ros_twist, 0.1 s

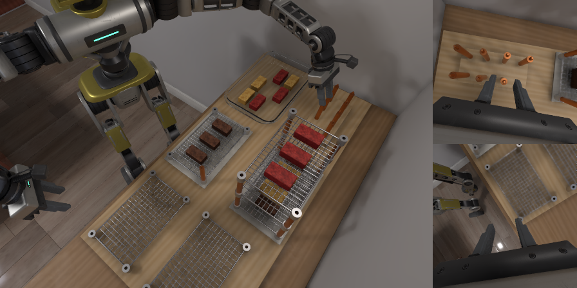R 428 -301 205, 1 34 -94, 100 -4 0, 42. L 538 542 141, 41 10 -91, 23 -97 0, 36. Base. Camera 840 -101 828, -44 28 -85, 56 83 -1

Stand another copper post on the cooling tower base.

right_twist: {linear: {x: 0.000, y: 0.000, z: 0.000}, angular: {x: 0.00, y: 0.00, z: 0.00}}
right_gripper: {position: 0.042}
left_twist: {linear: {x: 0.000, y: 0.000, z: 0.000}, angular: {x: 0.00, y: 0.00, z: 0.00}}
left_gripper: {position: 0.036}
cmd_vel: {linear: {x: 0.000, y: 0.000}, angular: {z: 0.00}}
